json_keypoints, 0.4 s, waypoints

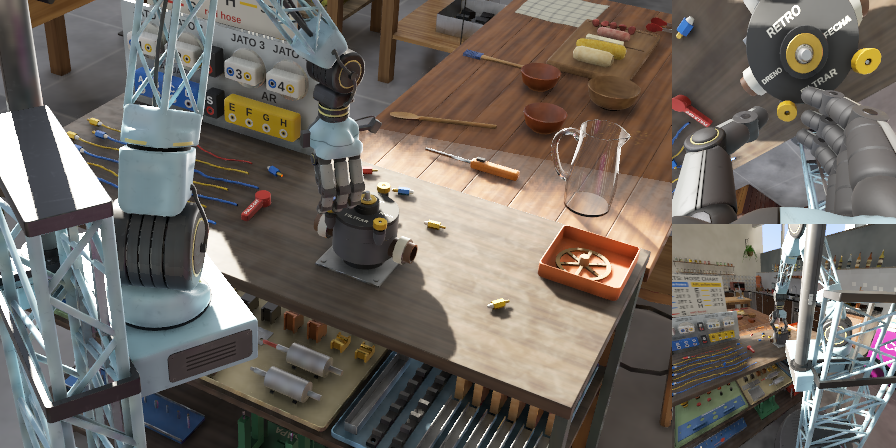R 509 242 986, 0 0 -100, -13 -99 0, 41, tips 0 -32 176, 30 29 178, 0 32 179, -30 29 178. Base. Camera -321 -1158 2010, 43 71 -56, 87 -50 4
{"arm": {"points": [509.1, 242.3, 1105.8, 513.1, 272.4, 985.8, 505.2, 211.7, 985.9], "thumb": [0.0, -32.0, 176.1], "index": [30.3, 29.3, 178.4], "middle": [0.0, 32.5, 178.5], "ring": [-30.3, 29.0, 177.8]}, "base": [0.0, 0.0, 0.000]}

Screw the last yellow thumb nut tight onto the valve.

{"arm": {"points": [506.8, 241.9, 1111.6, 489.0, 265.1, 991.5, 525.0, 218.2, 991.7], "thumb": [0.0, -31.5, 176.0], "middle": [0.0, 30.7, 178.6], "ring": [-30.3, 29.9, 177.9]}, "base": [0.0, 0.1, 0.000]}
